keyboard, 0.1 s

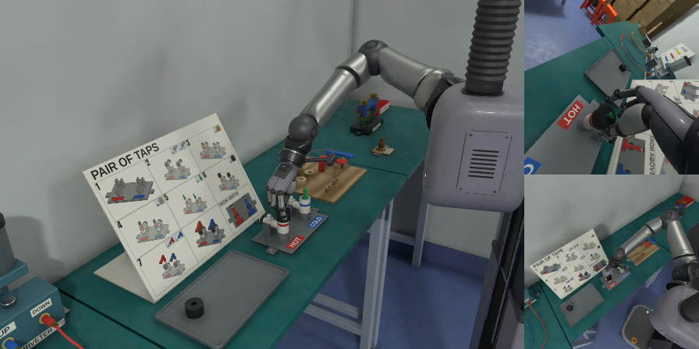R 37 554 944, -1 100 2, -62 1 -79, 11, tips -1 23 105, 28 55 105, 6 38 59, -9 35 53. Base. Camera 639, -1 43 90, 100 3 0

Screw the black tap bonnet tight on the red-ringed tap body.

> x11 thumb 2 -1 0 index -2 1 0
